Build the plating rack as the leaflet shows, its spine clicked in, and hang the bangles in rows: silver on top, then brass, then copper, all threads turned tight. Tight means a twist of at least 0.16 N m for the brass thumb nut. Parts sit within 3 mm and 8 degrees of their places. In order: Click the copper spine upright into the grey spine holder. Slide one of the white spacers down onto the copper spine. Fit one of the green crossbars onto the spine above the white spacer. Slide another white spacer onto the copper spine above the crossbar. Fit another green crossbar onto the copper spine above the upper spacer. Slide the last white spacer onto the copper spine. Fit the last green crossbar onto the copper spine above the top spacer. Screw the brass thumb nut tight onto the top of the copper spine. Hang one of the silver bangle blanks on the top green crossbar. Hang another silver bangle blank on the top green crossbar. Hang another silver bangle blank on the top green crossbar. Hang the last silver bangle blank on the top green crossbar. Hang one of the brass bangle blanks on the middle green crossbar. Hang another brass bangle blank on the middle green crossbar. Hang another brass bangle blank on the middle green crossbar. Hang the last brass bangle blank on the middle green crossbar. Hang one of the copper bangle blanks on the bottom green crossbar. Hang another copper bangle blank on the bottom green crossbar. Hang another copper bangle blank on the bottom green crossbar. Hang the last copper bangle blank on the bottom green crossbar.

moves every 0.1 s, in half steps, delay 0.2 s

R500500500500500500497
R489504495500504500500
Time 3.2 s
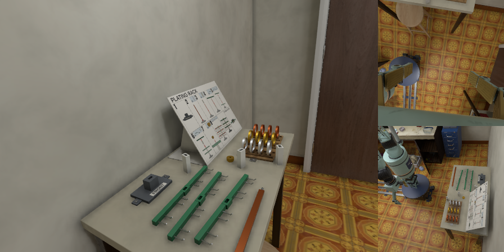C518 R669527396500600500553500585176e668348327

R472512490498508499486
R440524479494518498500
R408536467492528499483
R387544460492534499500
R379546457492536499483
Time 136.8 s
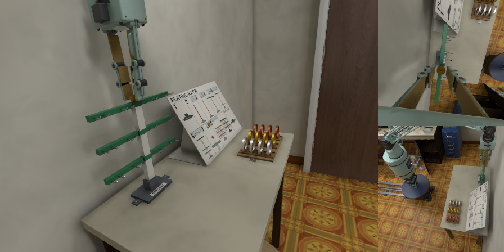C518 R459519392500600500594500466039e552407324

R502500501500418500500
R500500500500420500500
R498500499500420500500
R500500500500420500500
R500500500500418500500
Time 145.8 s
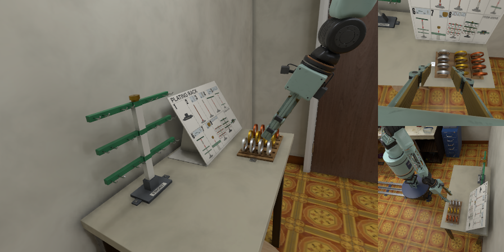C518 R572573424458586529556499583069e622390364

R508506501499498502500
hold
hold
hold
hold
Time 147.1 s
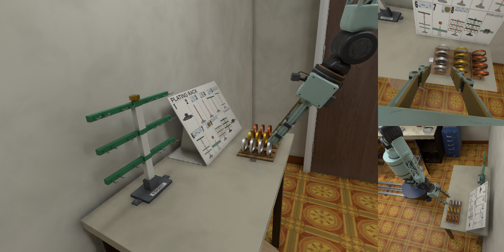C518 R575581425455585527552501585069e624395368

R497542503
R499528502
R500512500
hold
hold
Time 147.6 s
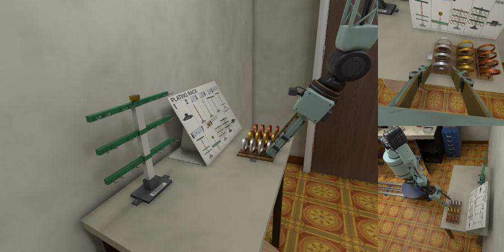C518 R574589426455585528553500585069e622404373

R499498502500500500460
R499500502500500500460
R500500500500500500460
R500500500500500500460
R500500500500500500490
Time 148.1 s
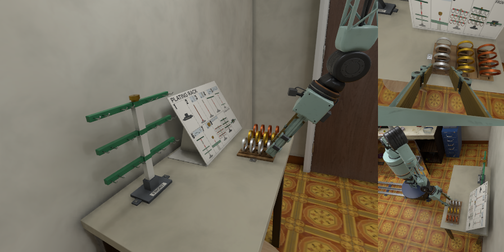C518 R574589426455585528553500585059e622403373

R500500500500500500490
R500500500500500500490
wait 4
R500480500
R500456500
R497424497
R487410490
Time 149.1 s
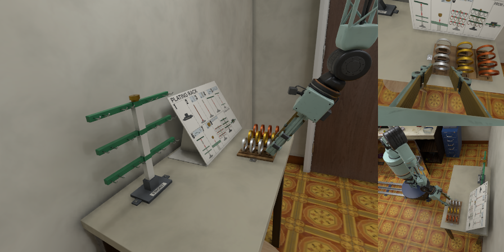C518 R574585426454584529553500585059e623400371

R461412475496500500500
R432430460493500501500
R404448446492498503500
R389454433491498505500
R385458429491498507500
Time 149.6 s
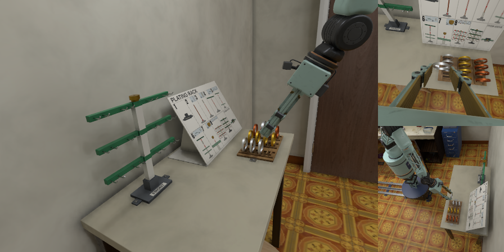C518 R558563416454585525553504585059e617383356

R384458431490498509500
R384460431490498509500
R384460431490498509500
R384458431490498509500
R384458431490498509500
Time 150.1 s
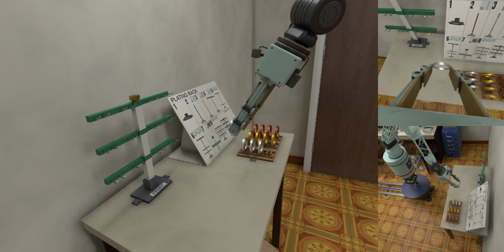C518 R530553400450585519553512584059e600375340

R385458429490498509500
R384458431490498509500
R384460431490498509500
R384460431492498508500
R386458432492500508500
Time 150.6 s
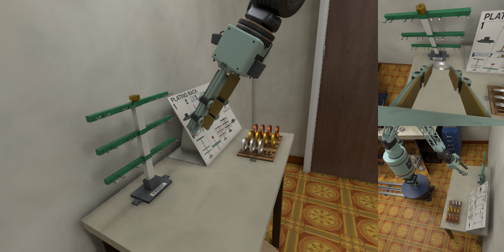C518 R499542381446583512552522582059e587372325

R385456433490500509500
R392460437490498509500
R403464443492498508500
R418470452494498508500
R435474464495500507500
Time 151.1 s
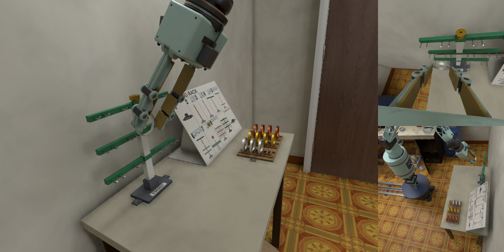C518 R470532363443582506551530581059e576371312

R457482477495500507500
R475488487
R489496495
hold
hold
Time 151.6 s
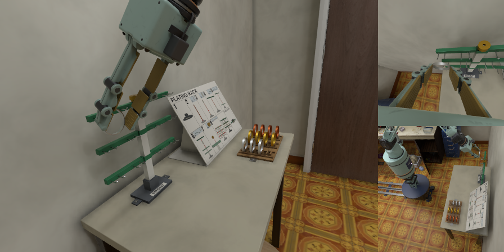C518 R459528357440580504550534580059e572371308

hold
hold
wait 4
R488500508
R476502516
R468508519
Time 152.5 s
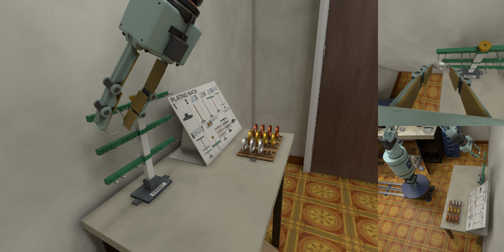C518 R458528357439580504550534580059e572372308

R471510518
R477512514
R485514509
R491516505
R497514501500500500510
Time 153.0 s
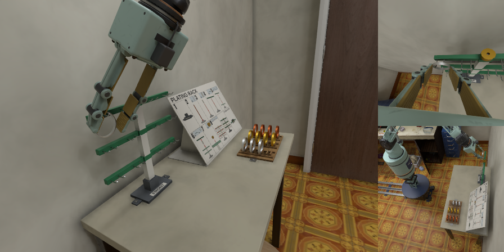C518 R452531361440580503550534580059e568377311

R500506500500500500508
hold
hold
hold
hold
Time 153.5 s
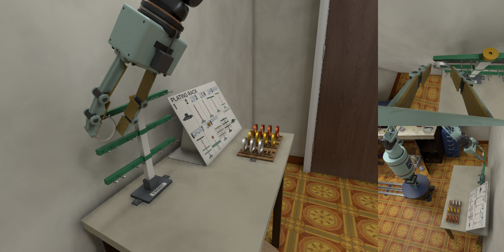C518 R451533362440580503550534580067e567378312

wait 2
R515498489
R535494480
R553490473
R569496477
R582510502503500497500
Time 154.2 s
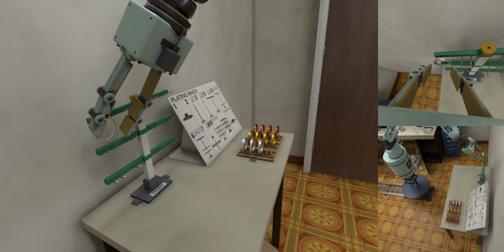C518 R458532358440580504550534580067e570374310

R594526534504498495500
R599542558505498493500
R605548571505500493500
R606548573508500492500
R607548576508500491500
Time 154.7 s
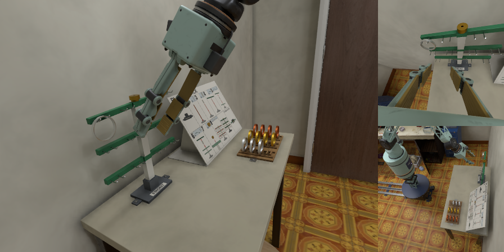C518 R482538367441581508550529581067e580371318

R607548576508500491500
R607548576508500492500
R607548576509502493500
R605546575510502491500
R606548573510502491500
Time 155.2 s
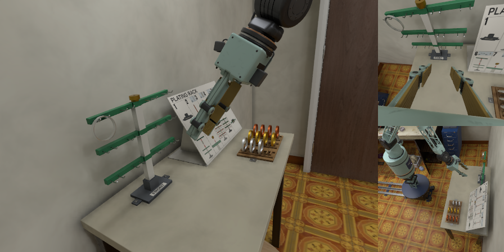C518 R514552390446583514551520584067e591376334

R606546578510502491500
R604546577509502493500
R605546575509502493500
R607546576510502491500
R603544575510502491503
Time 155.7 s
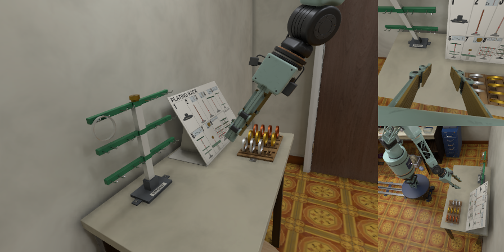C518 R542564410450584520552510585067e604384351

R596542571509502493500
R587538566509502493500
R571530552508502492500
R554522541507504494500
R536514528
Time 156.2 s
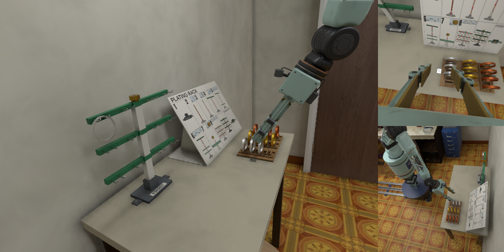C518 R563574425453585525552503586070e618392364

R521508518503502497500
R508504508
hold
hold
R499498502
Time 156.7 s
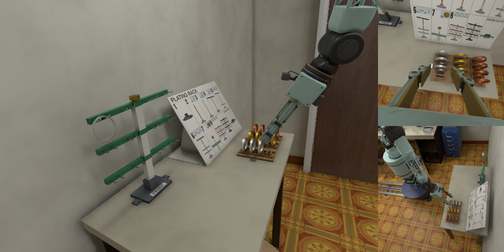C518 R569576429455585528553501585070e621394367

hold
R500502500
R497518501
R494536504
R493550506
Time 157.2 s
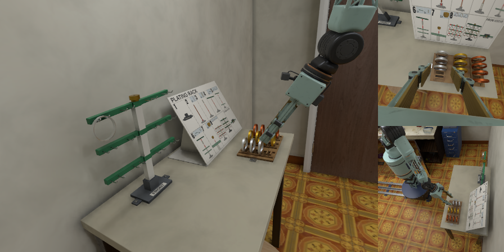C518 R568578429455585528553500585070e621395367

R494552504
R495542502
R496528500
hold
R500502500
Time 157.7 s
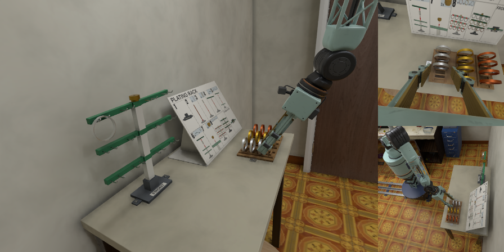C518 R567589430455585528553501585070e618405372

hold
R500502500500500500460
R500500500500500500460
R500500500500500500460
R500500500500500500460
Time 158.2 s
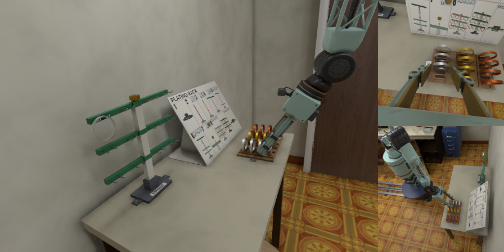C518 R567589430455585528553500585061e618405373

R500500500500500500490
R500500500500500500490
R500500500500500500490
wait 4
R500480500
R500458500
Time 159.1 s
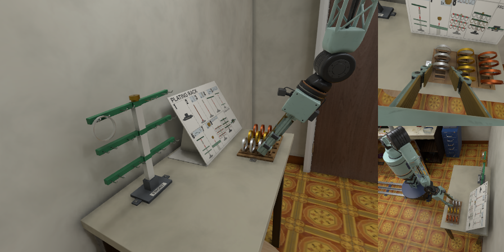C518 R567589430455585528553500585059e618405373

R497428497
R490410493
R466410479496500500500
R439424465493498501500
R410442451491498505500
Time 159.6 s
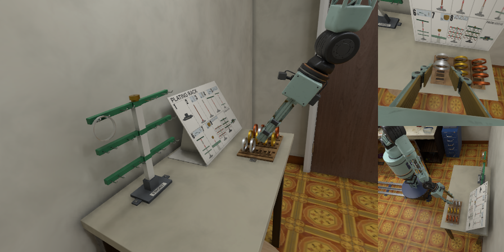C518 R564570428455585528553501585059e619390363

R393450439491498507500
R387454434491500507500
R387454434488500508500
R389452435490498509500
R389454435490496509500
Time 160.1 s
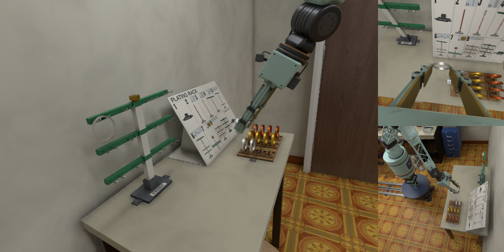C518 R537556413452585522554509584059e605380347

R387454434489498511500
R387452434487498510500
R387454434487498510500
R389454435490498509500
R388452437490498509500
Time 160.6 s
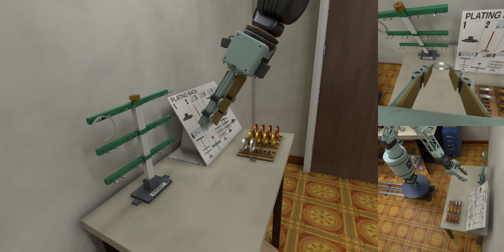C518 R507544395447584513553521583059e592375333

R390452438490498509500
R396456443490498509500
R407460447492500509500
R425468457492500508500
R441474466495498507500
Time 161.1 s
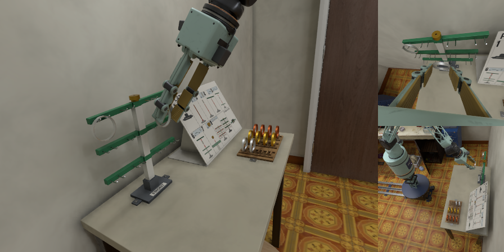C518 R479532379443582506551530581059e582372321

R459484478495498507500
R475490487
R489496495
R498498499
hold
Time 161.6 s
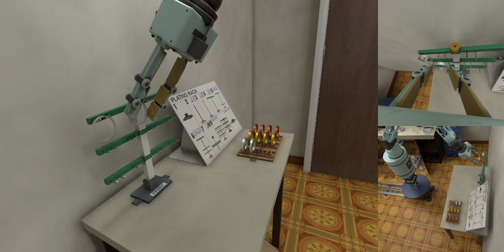C518 R469528373440580504550534580059e579373318

hold
R491502507
R479502513
R473506517
R473504517
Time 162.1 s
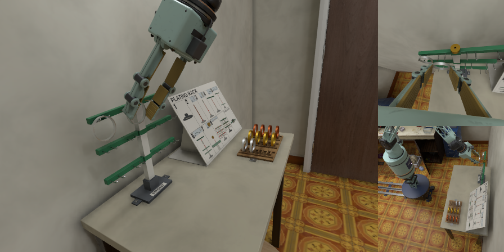C518 R467529375440580503550534580059e578374319

R477508514
R483514510
R491514507
R494510504501500503510
R497504501500500500508
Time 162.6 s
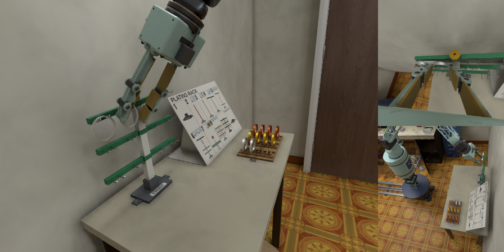C518 R462532378440580503549534580059e574379321

hold
R500500500
hold
hold
hold
R515498491
